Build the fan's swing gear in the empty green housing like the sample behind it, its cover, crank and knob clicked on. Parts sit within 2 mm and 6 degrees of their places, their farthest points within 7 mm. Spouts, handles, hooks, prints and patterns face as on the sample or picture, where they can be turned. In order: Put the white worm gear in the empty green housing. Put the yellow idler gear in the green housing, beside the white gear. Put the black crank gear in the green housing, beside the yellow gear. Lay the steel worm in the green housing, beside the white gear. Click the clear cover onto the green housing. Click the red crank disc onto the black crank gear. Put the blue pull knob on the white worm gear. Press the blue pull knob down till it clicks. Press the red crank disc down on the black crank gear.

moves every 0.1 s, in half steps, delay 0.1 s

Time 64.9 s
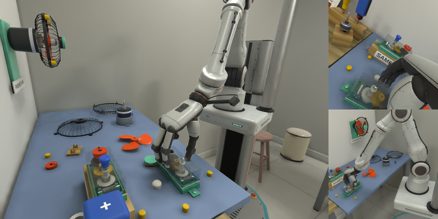C517 R515580369498600492414495450061t521525676i535607678m510607677r485561580l469560572e576437451

hold
hold
R500500504
R500500504499502498500
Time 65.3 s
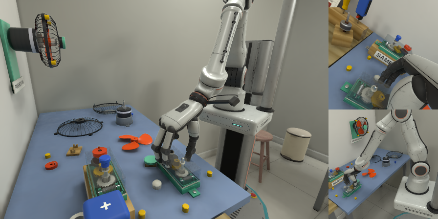C517 R515580369498600492414495450061t521525676i535607678m510607677r485561580l469560572e576437451

hold
R500504504
R500508504
R500514504
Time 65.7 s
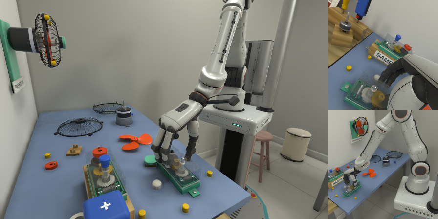C517 R515580369499600492413495450061t521525676i535607678m510607677r485561580l469560572e576437451

R500516504497500499500
R499498503500500500500
hold
R499500503
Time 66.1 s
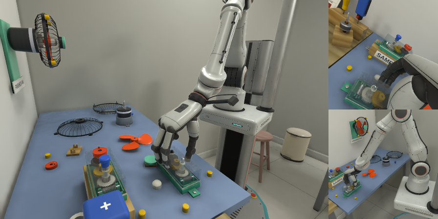C517 R515580369499600492414495450061t521525676i535607678m510607677r485561580l469560572e576437451

hold
hold
hold
hold
